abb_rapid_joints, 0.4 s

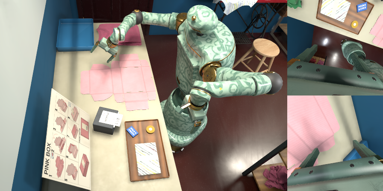R joints 95 33 -75 95 86 -108 22, 660 -178 129, 54 -11 -83, 78 -30 55, 110. L joints 36 134 -16 114 163 -102 39, 342 456 279, 0 0 -100, 0 -100 0, 110. Torso joints 213. Base. Camera 745 896 1123, -22 -57 -79, -97 24 10
T_ROB_R: MoveAbsJ [94.5,32.9,-74.6,95.1,85.8,-108.4,21.8], vmax, fine, tool0;
T_ROB_R: g_MoveTo 110.0;
T_ROB_L: MoveAbsJ [36.1,134.4,-15.7,114.4,163.5,-101.5,38.6], vmax, fine, tool0;
T_ROB_L: g_MoveTo 110.0;
Set_torso [212.9];
Set_base [0.0,0.0,0.0];

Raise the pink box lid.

T_ROB_R: MoveAbsJ [91.8,34.0,-71.6,93.5,97.0,-118.5,26.3], vmax, fine, tool0;
T_ROB_L: MoveAbsJ [36.0,134.3,-15.7,114.4,163.4,-101.5,38.6], vmax, fine, tool0;
Set_base [0.0,0.1,0.0];
